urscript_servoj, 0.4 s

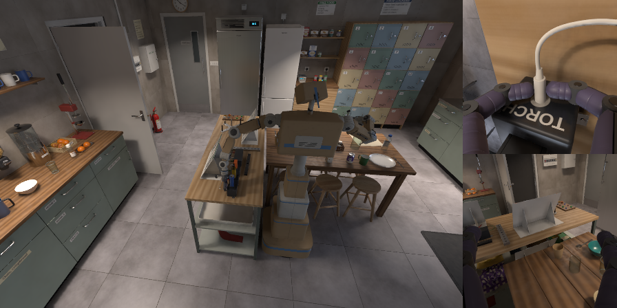R joints 20 53 8 87 -71 37 136, 441 -313 439, 44 89 -7, 89 -45 -13, 126, tips 0 -74 146, 0 74 147. L joints -10 73 -116 63 14 15 -80, -224 606 31, -38 -10 -92, 93 0 -38, 11, tips 0 14 129, 0 -13 129. Torso joints 717. Base. Camera -1498 364 1324, 81 12 -58, 13 -99 -2
servoj([0.3466, 0.9226, 0.1383, 1.5263, -1.2377, 0.6383, 2.3679]) # right
rq_move(0) # right
set_thumb([0.000, -0.074, 0.146]) # right
set_index([0.000, 0.074, 0.147]) # right
servoj([-0.1784, 1.2666, -2.0239, 1.0982, 0.2439, 0.2569, -1.3904]) # left
rq_move(232) # left
set_thumb([0.000, 0.014, 0.129]) # left
set_index([0.000, -0.013, 0.129]) # left
set_torso([0.717])
set_base([0.000, 0.000, 0.0000])

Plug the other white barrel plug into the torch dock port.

servoj([-0.1738, 1.3070, -2.0253, 1.1296, 0.2521, 0.2631, -1.4032]) # left
rq_move(230) # left
set_thumb([0.000, 0.014, 0.128]) # left
set_index([0.000, -0.015, 0.129]) # left
